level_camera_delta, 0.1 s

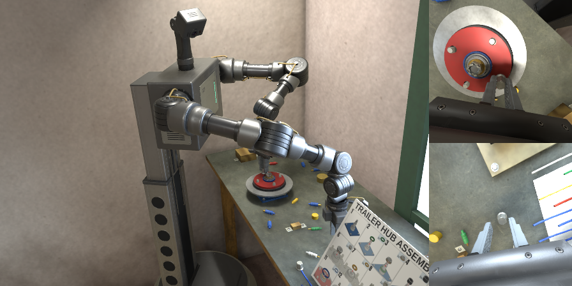R 343 919 1120, 0 100 0, 8 0 -100, 34. L 143 874 1552, 0 100 0, -61 0 79, 17. Base. Camera 971, -4 43 90, 100 9 0

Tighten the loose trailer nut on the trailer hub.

R500500500 L501500501500562500493 B500500500
